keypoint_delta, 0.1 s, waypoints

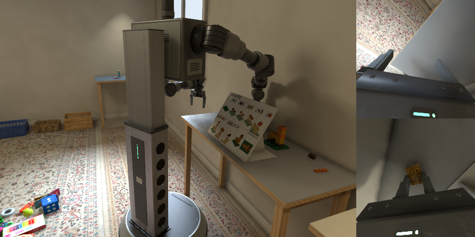R 518 510 1416, 0 100 0, -52 1 -85, 30. L 159 463 1723, 0 100 0, 75 0 -66, 110. Base. Camera 551, 0 32 95, 100 -1 0

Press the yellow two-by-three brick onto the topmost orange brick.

R518443424487501471512500528 L500499499500500500500500500 B500500500
